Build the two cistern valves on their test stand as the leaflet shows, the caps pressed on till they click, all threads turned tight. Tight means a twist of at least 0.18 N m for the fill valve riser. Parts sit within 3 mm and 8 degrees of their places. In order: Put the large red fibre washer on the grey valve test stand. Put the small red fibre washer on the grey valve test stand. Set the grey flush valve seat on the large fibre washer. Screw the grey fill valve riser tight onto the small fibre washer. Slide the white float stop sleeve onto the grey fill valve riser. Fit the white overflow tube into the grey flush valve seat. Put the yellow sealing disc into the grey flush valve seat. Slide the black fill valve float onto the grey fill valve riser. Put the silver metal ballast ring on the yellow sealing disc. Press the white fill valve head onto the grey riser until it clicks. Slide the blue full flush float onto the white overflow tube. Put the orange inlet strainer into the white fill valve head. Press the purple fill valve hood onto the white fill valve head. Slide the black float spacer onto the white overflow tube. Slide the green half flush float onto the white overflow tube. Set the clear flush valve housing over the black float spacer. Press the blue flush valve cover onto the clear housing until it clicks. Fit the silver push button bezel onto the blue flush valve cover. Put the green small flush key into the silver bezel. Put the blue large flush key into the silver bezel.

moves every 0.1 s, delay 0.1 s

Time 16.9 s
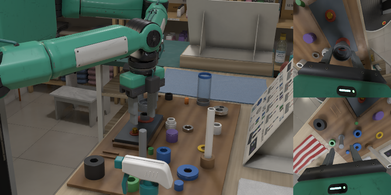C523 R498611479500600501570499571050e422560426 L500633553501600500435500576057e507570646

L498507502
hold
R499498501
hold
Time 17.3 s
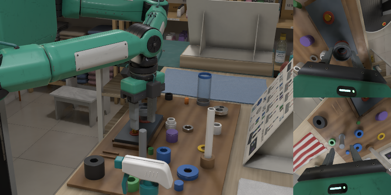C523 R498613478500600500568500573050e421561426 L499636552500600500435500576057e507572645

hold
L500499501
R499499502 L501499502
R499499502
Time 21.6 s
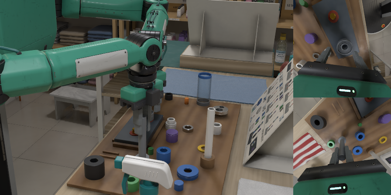C523 R498616480500600500564500577019e422563426 L504632551497600497432500573074e507571646

R495476542500469501500 L559490487486482512500
R494481545500466501500 L564495486484481512500
R493486545500465500500 L565500486483481511500
R493488544500465500500e524493518 L565503485482480510500e498520490
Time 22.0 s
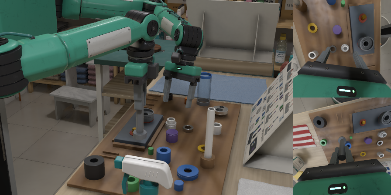C523 R496607497499600500524500597019e429559431 L528629546483595475416499554074e506574648

R493491544500465500500e525493520 L561508485483481508500e498520485
R494493544500465500500 L556513486484483505500e498522480
R494498544500466500500 L542518490488488503500e497521481
R494502543500467500500 L523518494493493501500e497515486
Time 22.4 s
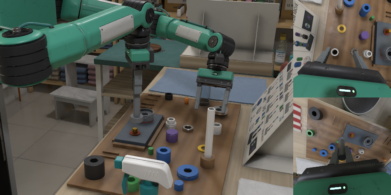C523 R494604515500600499473501596019e439556439 L553633541483584449405499531074e505582643

R494511534500473500500 L507514498497497500500
R495522521501483500500 L500507499
R497528509501493500500
R498526502500498500500
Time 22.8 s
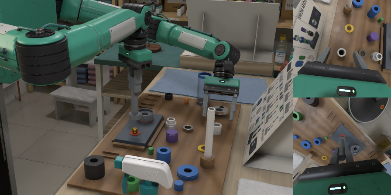C523 R492611528499600499443500582019e447558446 L557638540484582445404499527074e504587640

R499516500 L498499499
R499507500
hold
hold
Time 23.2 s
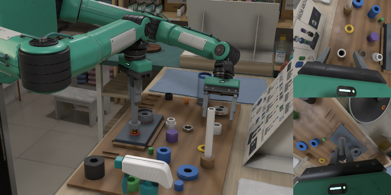C523 R492617528500600499442500582019e447562447 L557638540484582445404499527074e504587640

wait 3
R498499499 L498498500
hold
hold
R499499500
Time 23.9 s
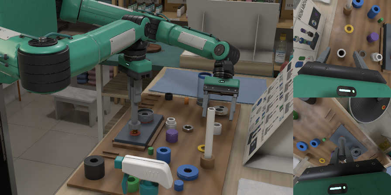C523 R492617527500600499442500582019e447562446 L557638540484582445404499527074e504587640

L499499500
hold
R499500501
R500501501
R500502501
R499503500
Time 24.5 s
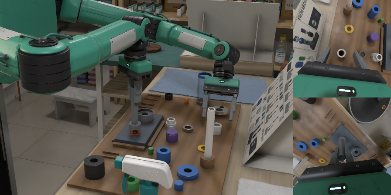C523 R492618527500600499442500582019e447563447 L557638540484582445404499527074e504587640

R499504500
R499504500
R499504500
R499504500
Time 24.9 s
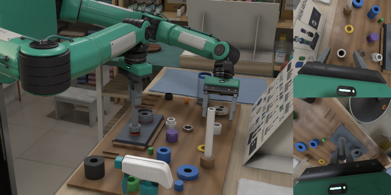C523 R492620527500600499442500582019e447564447 L557638539484582445404499527074e504587640

hold
R499499500
hold
hold
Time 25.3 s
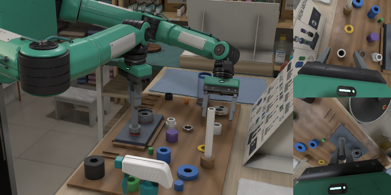C523 R492620527500600499442500582019e447564447 L557638540484582445404499527074e504587640

hold
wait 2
R500499501500519500500
R500499501500539500500
R500499501500552500500
